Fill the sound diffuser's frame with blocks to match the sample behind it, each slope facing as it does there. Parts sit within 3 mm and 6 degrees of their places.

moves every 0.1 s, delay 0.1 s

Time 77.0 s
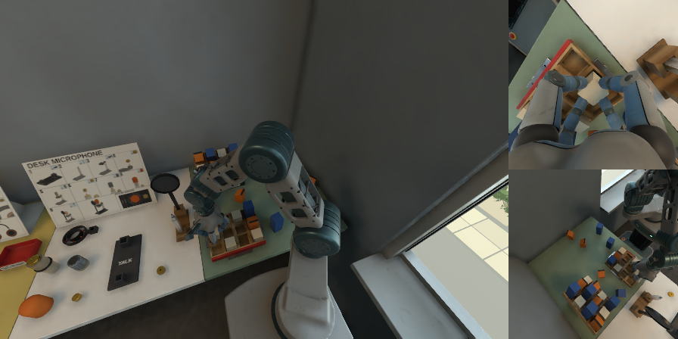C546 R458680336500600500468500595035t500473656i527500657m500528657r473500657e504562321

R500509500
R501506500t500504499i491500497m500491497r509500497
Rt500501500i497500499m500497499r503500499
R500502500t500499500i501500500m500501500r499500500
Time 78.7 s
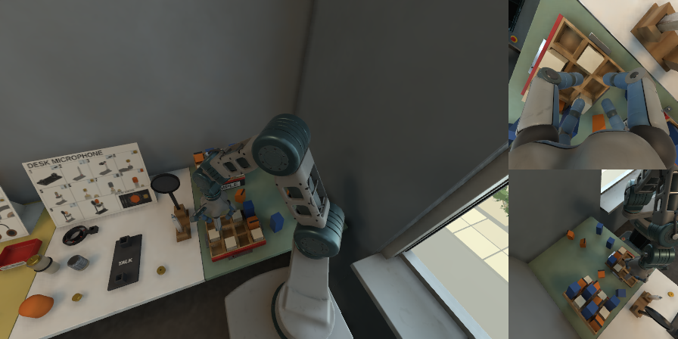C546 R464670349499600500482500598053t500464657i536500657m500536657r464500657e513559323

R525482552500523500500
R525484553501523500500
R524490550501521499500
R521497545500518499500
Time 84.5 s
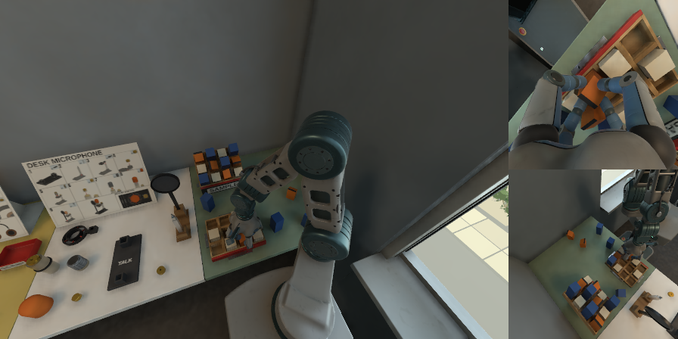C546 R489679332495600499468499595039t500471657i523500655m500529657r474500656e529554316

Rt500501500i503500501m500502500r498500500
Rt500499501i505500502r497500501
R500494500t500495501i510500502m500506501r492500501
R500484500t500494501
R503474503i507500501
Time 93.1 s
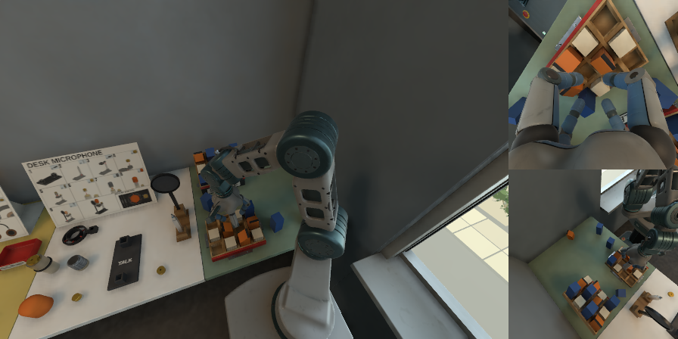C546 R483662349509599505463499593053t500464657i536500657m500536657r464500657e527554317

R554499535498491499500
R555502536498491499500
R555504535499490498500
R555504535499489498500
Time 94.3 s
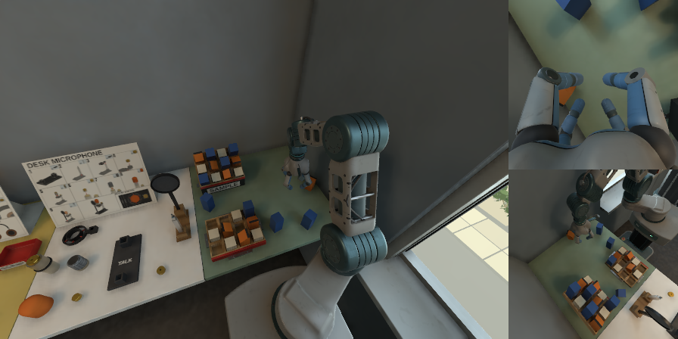C546 R552665393512599501427508568053t500464657i536500657m500536657r464500657e552561333

R547506531500493499500
R540508526501495499500
R528510520501496499500
R517511513
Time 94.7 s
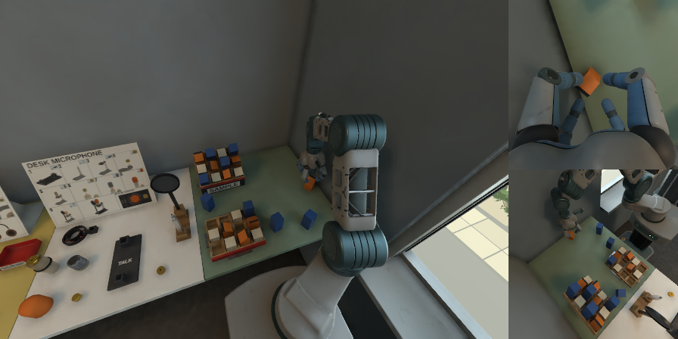C546 R568668403513599501422509562053t500464657i536500657m500536657r464500657e558566340

R507510506
R502505502
hold
hold
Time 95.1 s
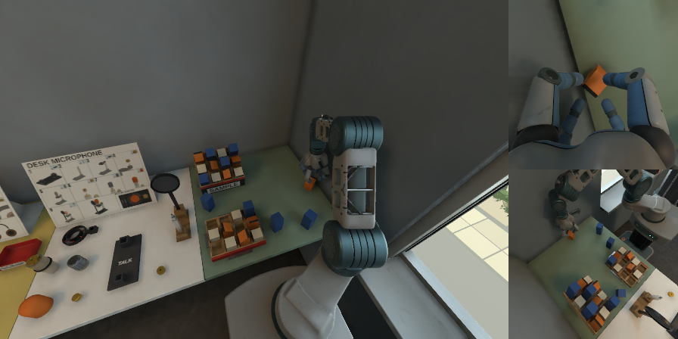C546 R571671405513599502421509561053t500464657i536500657m500536657r464500657e559569343

hold
R499511500500499499500
R498521500t500505500i495500500m500495500r506500500
R498523500t500511500i489500500m500489500r512500500
R500517500t500508500i492500500m500492500r508500500
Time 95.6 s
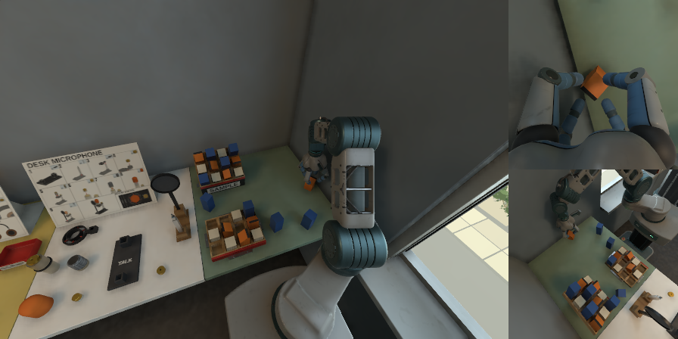C546 R571677405514599502421510560049t500466657i534500657m500534657r466500657e559571346

R501510500t500503499i495500498m500495498r505500498
R500504500t500505498i491500497m500491497r509500497
Rt500507497i489500495m500488495r511500495
Rt500506498i492500497m500490497r509500497
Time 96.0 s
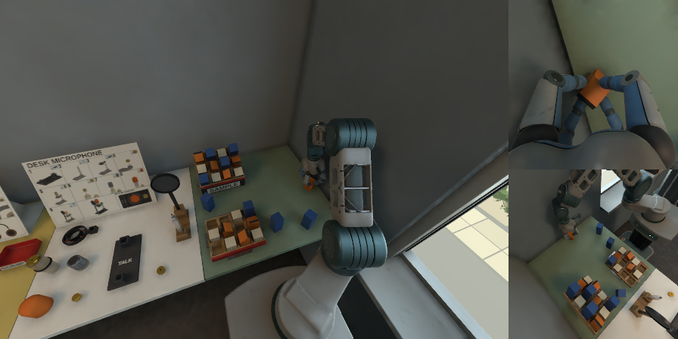C546 R571680406514599502421510560037t500472657i526500656m500528656r473500656e559572347

R500501500t500506498i494500498m500489496r509500497
Ri497500499
hold
R500496500r509500496
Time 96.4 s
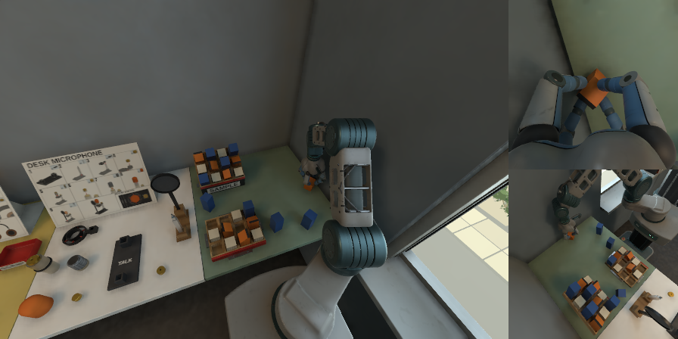C546 R571680406514599502421510560036t500472657i523500655m500527657r474500657e559572347

R499487500
R492480499
R480480498500498500500
R464484497500495500500e485493491
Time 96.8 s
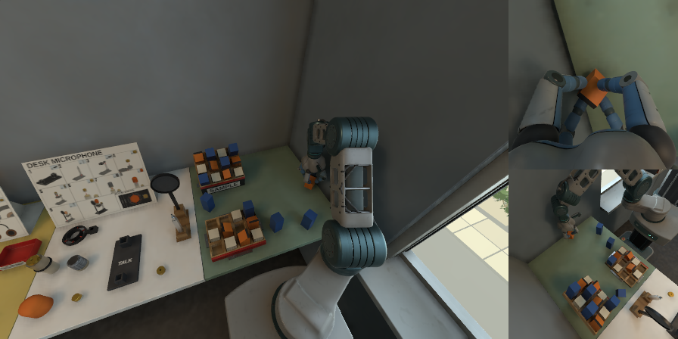C546 R569675405514599502421510560036t500472657i523500655m500527657r475500656e557569344

R449489496499493500500
R441491495499490500500t500507497i498500500m499489496r507500497
R436494493499488500500
R436495491499487500500
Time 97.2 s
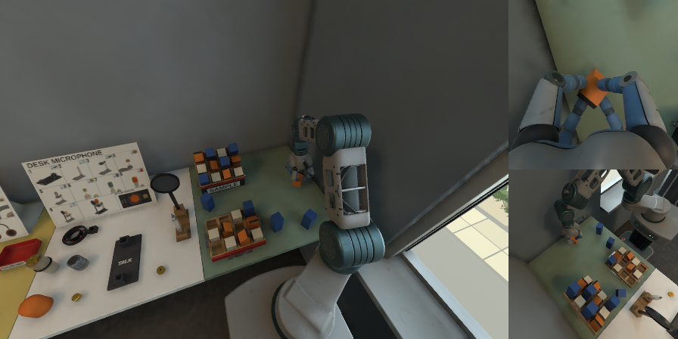C546 R547670404514599503414510550036t500473656i523500655m500527657r475500656e546566342

R436495487499486501500m499489495r507499497
R437495484499485501500i498499499m499489495r507499497
R438495481499485501500i498499499m499489495r507499497
R439495478499484500500i498499499m499489495r507499497
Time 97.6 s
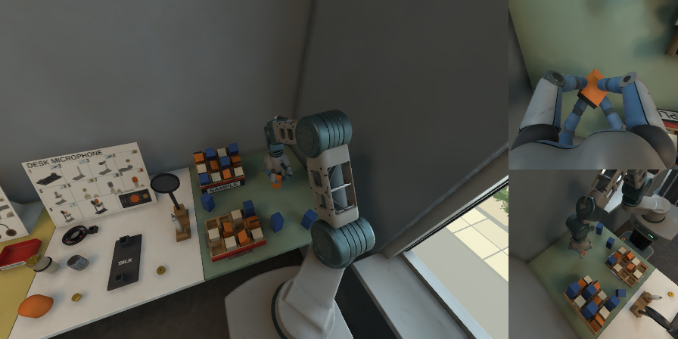C546 R524668399513599505406510533035t500473656i523500655m500527657r475500656e537564340

R440495474499484500500m498489495r507499497
R442495471499484501500m498489495r507499497e478499488
R444495467498484501500m498489495r507499497
R446495464498484500500i499499500m498489496r507499498
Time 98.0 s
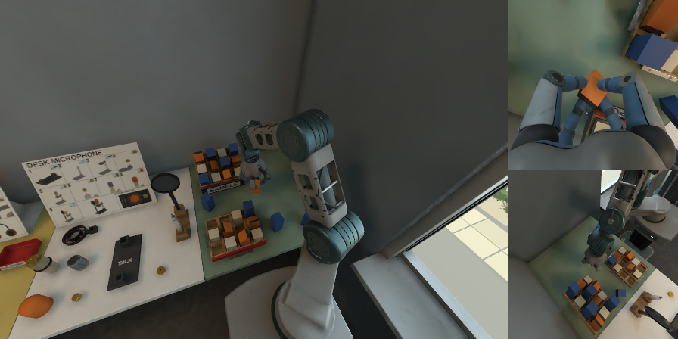C546 R498666388511599506401510511035t500473656i522500655m500527656r475500656e526562335

R446495462499484500500i499499500m498489495r507499498
R449495459499485500500i499499500m498489495r507499498
R453495457499486500500i499499500m498488495r507499497
R455497456498488500500i499499500m498488495r507499497
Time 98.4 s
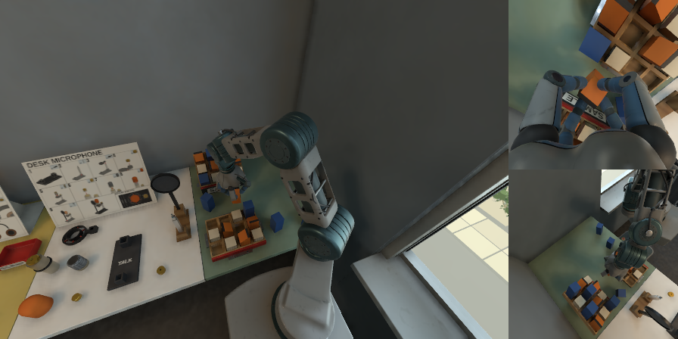C546 R476664372510599507401511488035t500473656i523500655m500527656r475500656e516561329

R457500457499489500500i499499500m498488495r507499497
R464506463499491500500i499499499m498488495r507499497
R473514471499494500500i499499499m498488495r506499497
R482519482499496500500t500507497i499499499m498488495r506499497
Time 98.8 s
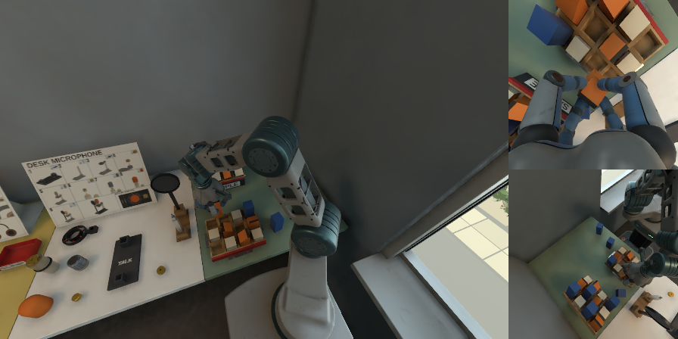C546 R458664355509599508405511472035t500473656i523500656m500527656r475500656e507561323

R491520491i499499500m498488495r507499497
R497515497i499499500m498488495r507499497e496508501
R501507500500500501500i499499500m498488495r507499498
Ri499499500m498488495r507499498
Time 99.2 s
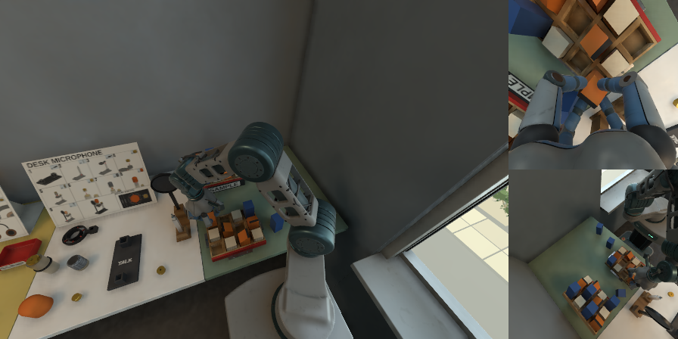C546 R453672349509599507406511468035t500473656i523500655m500527656r475500656e501565323

Ri499499500m498488495r507499498
Ri499499500m498488495r507499497
R500500500i499499500m498488495r507499497
R500504501497501501500i499499500m498488495r507499497
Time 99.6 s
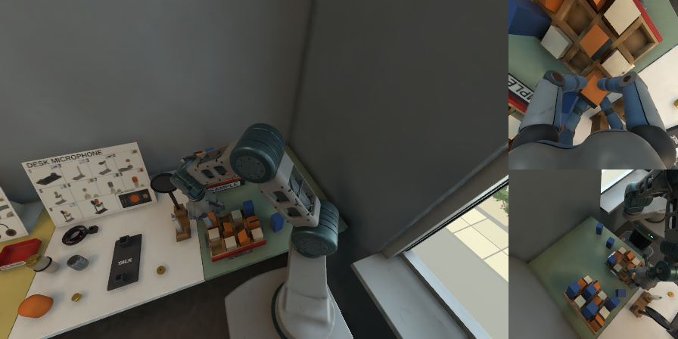C546 R453672350509599507406510468035t500473656i523500656m500527656r475500656e501565323

R499509502494501502500i499499500m498488495r506499497
R500511502495501502500i499499500m498488495r506499498
R500511501t500508497i499499500m498488495r506499498
R500508500i499499500m498488495r507499498
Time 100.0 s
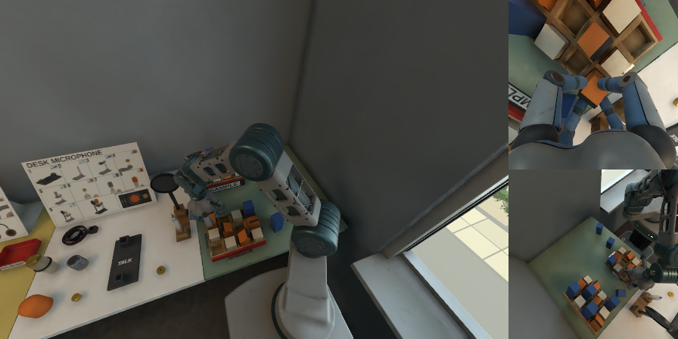C546 R453676350506600501405507469035t500473656i523500656m500527656r475500656e500567326

R500505500t500506498i500499500m498491496r505499498
R500503500t500502499m499497499r502500499
Rt500499500i501500500m500501500r499500500
Rt500497500i503500500m500503500r497500500
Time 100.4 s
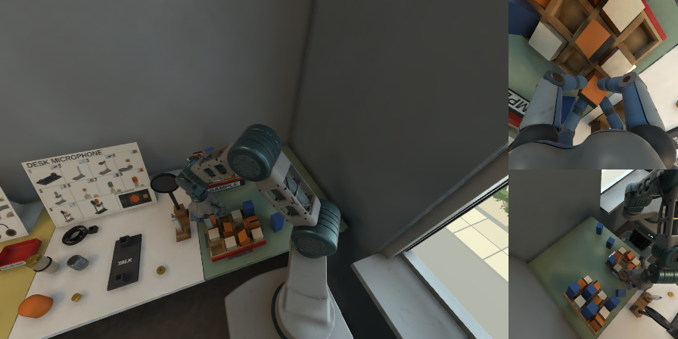C546 R453678350506600501405506469036t500473656i523500656m500527657r475500656e499567326

hold
hold
Ri503500500r498500500
Ri505500501m500501501r497500501
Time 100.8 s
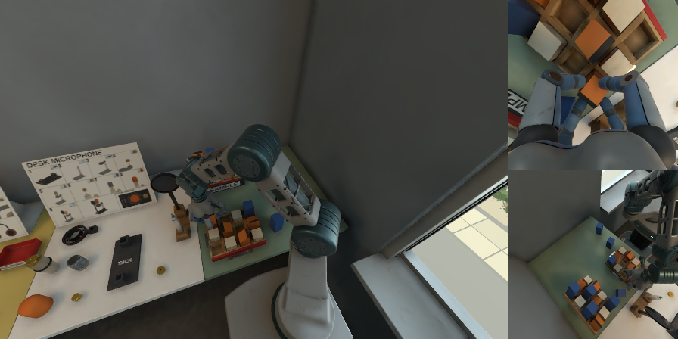C546 R453678350506600501405506469042t500470656i526500656m500530657r472500656e500567326

R500495500t500498501i507500501m500503501r495500501
R500485500t500497501
R500471500i504500501
R501458500
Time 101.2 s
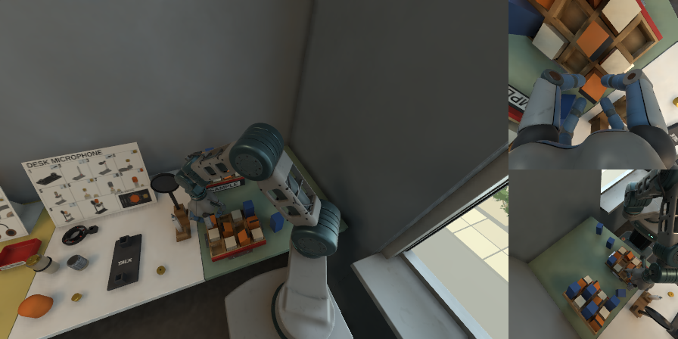C546 R453672350506600501405506469046t500467657i532500657m500533657r468500657e502565325

R500447500500502500500r499500500
R500440500500504500500
R499438504500509500500
R497441512499515501500
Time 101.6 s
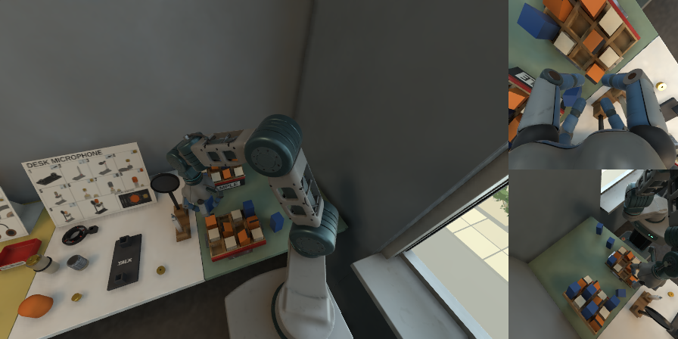C546 R453651350505600502404506473047t500467657i533500657m500533657r467500657e509559322

R494450522499520501500
R491462533500522501500
R490478538500522501500
R490494539500520501500
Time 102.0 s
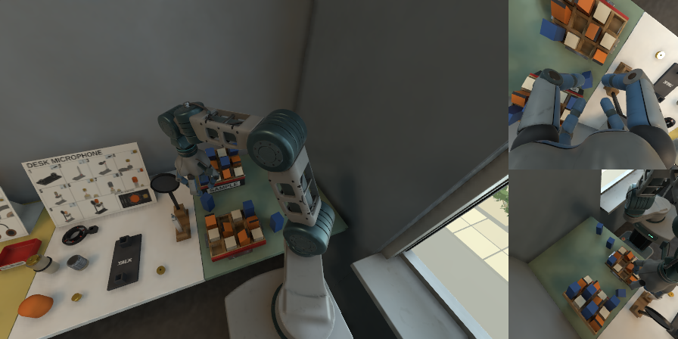C546 R450632360503600500400503501047t500467657i533500657m500533657r467500657e510557324

R491513534500519501500
R493530524501520501500
R496545514501521502500e494513513
R498555507501520502500e496514511
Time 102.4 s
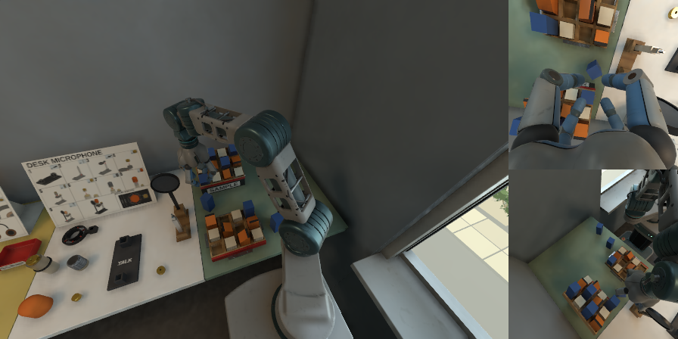C546 R447639372502600499405502530047t500467657i533500657m500533657r467500657e504561331

R500556503501516502500e496513508
R500550500501510501500
R500539499501505501500
R501528500
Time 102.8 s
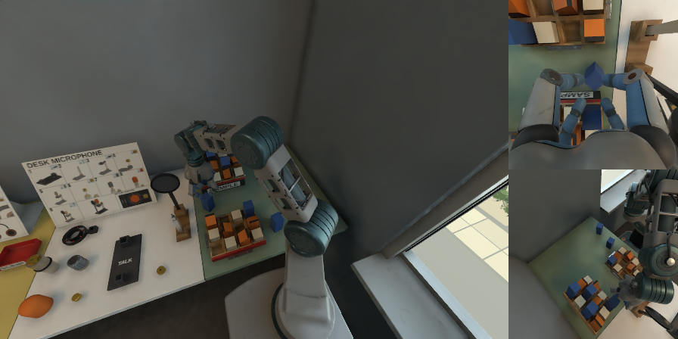C546 R446661374501600500412501548047t500467657i533500657m500533657r467500657e501567335

R501517500
hold
hold
hold
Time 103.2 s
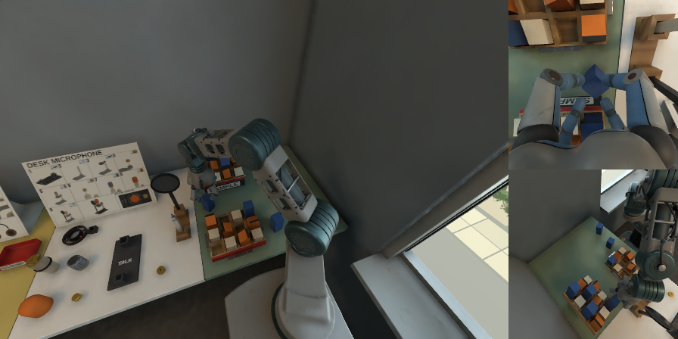C546 R446667374500600500413500549047t500467657i533500657m500533657r467500657e499569336

R499504500
R497509501500501500500
R497511501
R497510501t500505500i495500500m500495500r504500500
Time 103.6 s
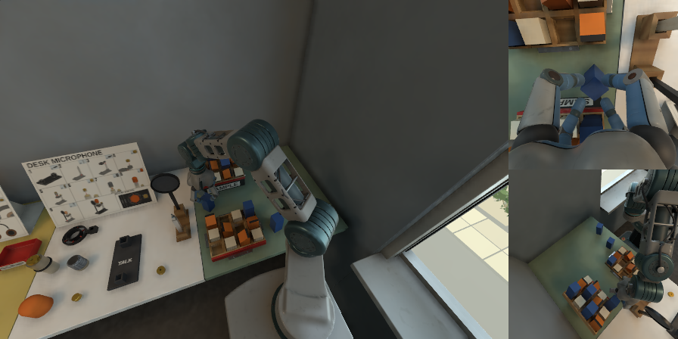C546 R446669374500600500413500549047t500467657i533500657m500533657r467500657e498570337

R499509501
R499507501t500505500i495500500m500495500
R500505500t500505500i495500500m500495500r504500500
Rt500499500i496500500r504500500
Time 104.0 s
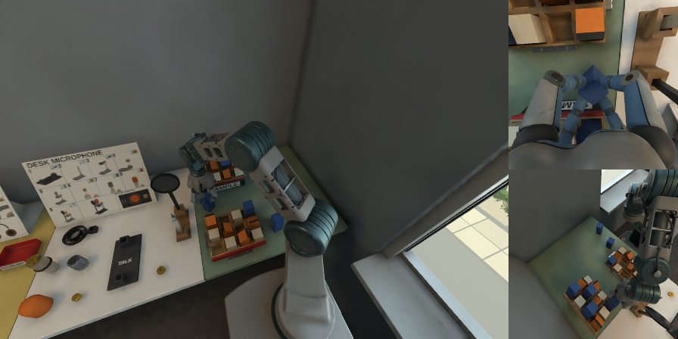C546 R445673374500600500413500549038t500471658i529500657m500529658r470500657e497572338

Rt500501500i499500500m500499500r499500500
Rt500504498i495500498m500494497r504500498
Rt500508497i491500496m500490495r509500496
Rt500509496i488500494m500487494r513500495
Rt500508497i488500495r512500496
R501495500r511500496
R503486499
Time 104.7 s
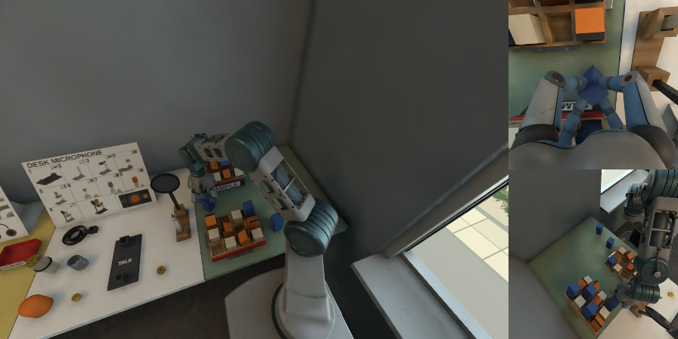C546 R445673374500600500413500549035t500473657i526500657m500527657r472500657e497572338

R506473496500501500500
R509461493500504500500
R515456486500511500500
R523459478499521499500
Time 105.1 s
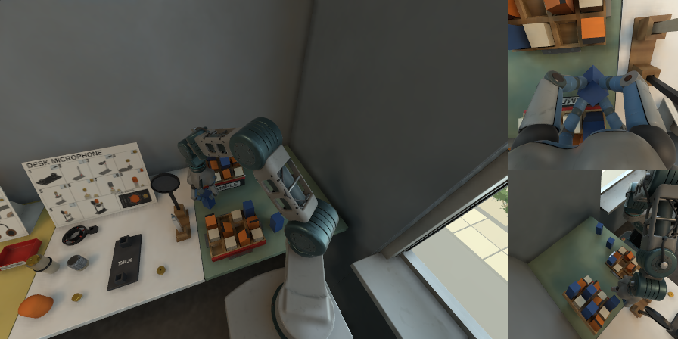C546 R448660372499600501415499553035t500473657i526500657m500527657r472500657e504564333

R528467473499528499500
R530478470499530500500
R528493472500528500500
R524509476499524499500
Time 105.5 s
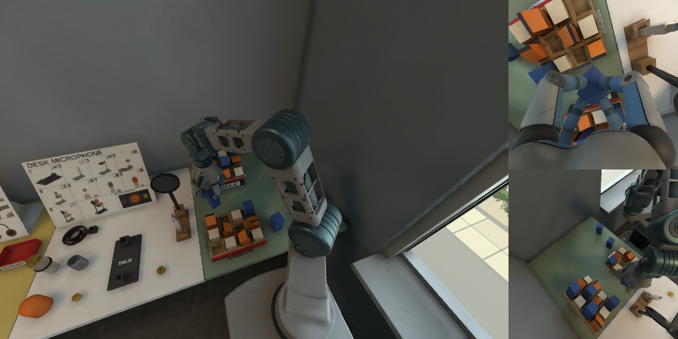C546 R460648361499600501442499581035t500473657i526500657m500527657r472500657e518556323

R517522483499520499500
R510531489499515500500
R506532495500510500500
R503526498e494508505
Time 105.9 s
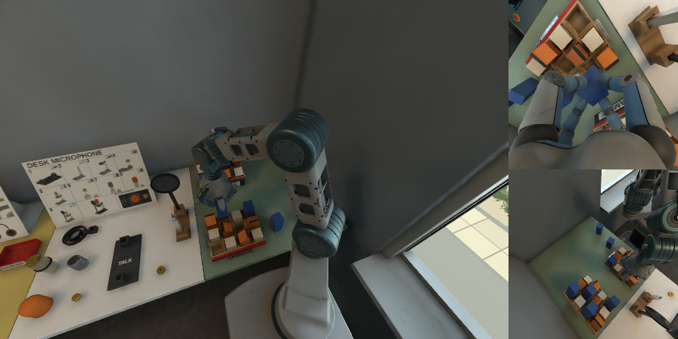C546 R466657354500600500464500593035t500473657i526500657m500527657r472500657e520556322

R501516499500501500500
hold
hold
hold
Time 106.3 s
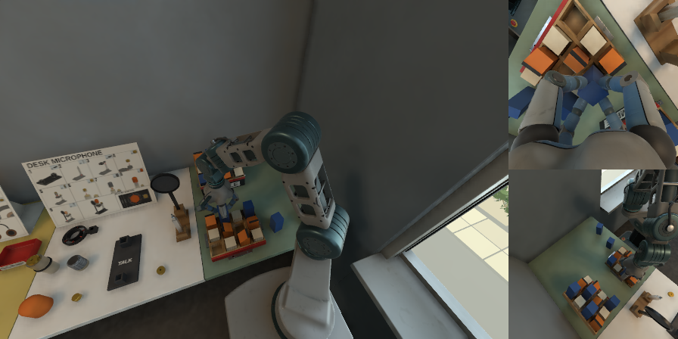C546 R466664354500600500468500595035t500473657i526500657m500527657r472500657e517558323

R500500500
R500501500
R499505500
R500510500500501499500
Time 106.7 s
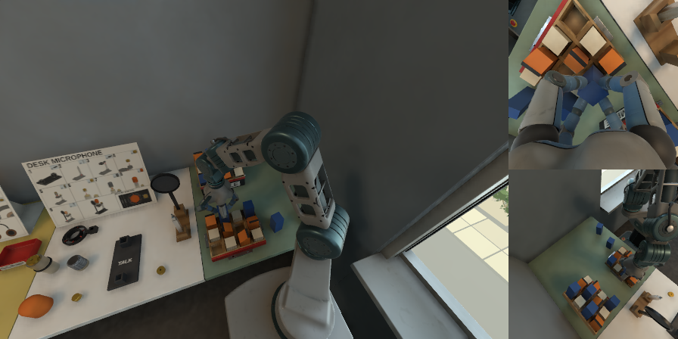C546 R466665354500600500468500595035t500473657i526500657m500527657r472500657e517558324

R500513500
R500512500500500500500
R500509499
R500506500t500506498i492500497m500491497r509500497
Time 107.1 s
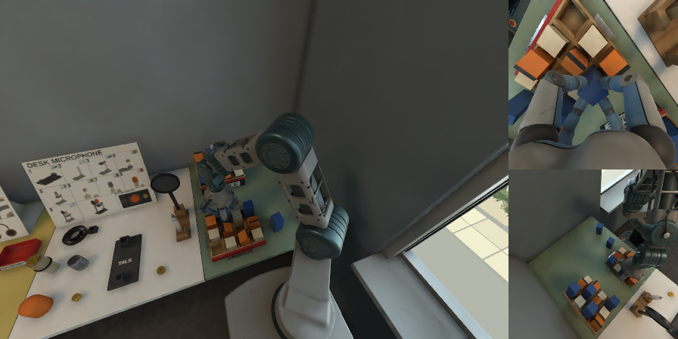C546 R466670354501600500468500595035t500473657i526500657m500527657r472500657e515560325

R500503500t500502499i497500499m500497499r503500499
R500502500t500499500i501500500m500501500r499500500
Rt500497500i503500500m500503500r497500500
Rt500497500i503500500m500503500r497500500
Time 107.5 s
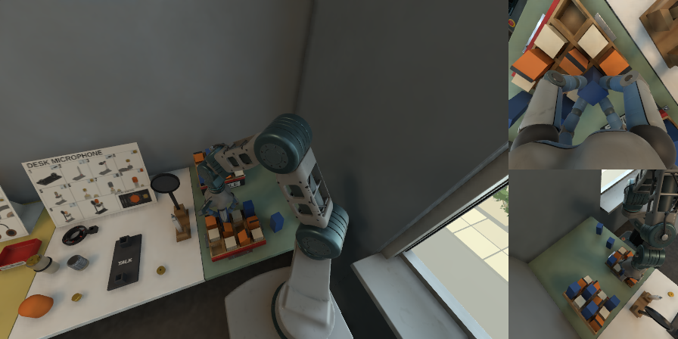C546 R466671354501600500468500595039t500471657i528500657m500529658r470500657e514560325

hold
Rr499500500
Rt500499500i502500500m500502500
R500494500t500495500i506500500m500505500r495500500
R501484500m500505500
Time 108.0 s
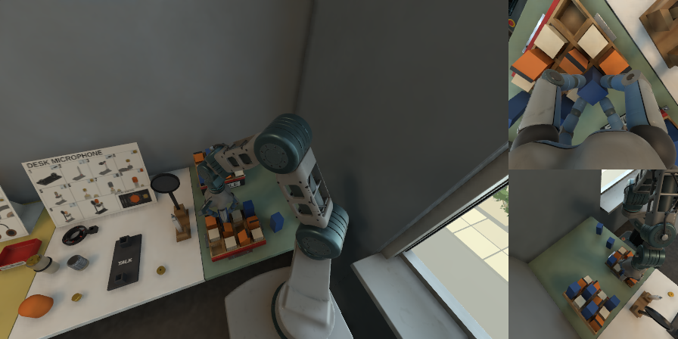C546 R466671354501600500468500595043t500469657i530500657m500531658r469500657e514560325

R507476499t500496500m500504500
R517474498500499500500
R533479497500498500500i501500500
R549487496500496500500
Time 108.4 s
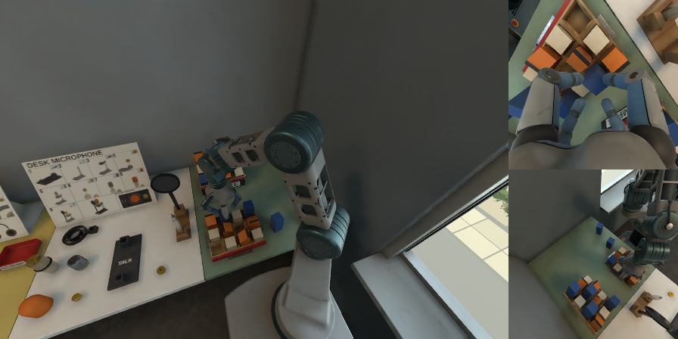C546 R470663353500600500468500595053t500464657i536500657m500536658r464500657e520557322

R559495495500495500500
R564500494499493500500
R565504494499493499500
R563506495499493499500
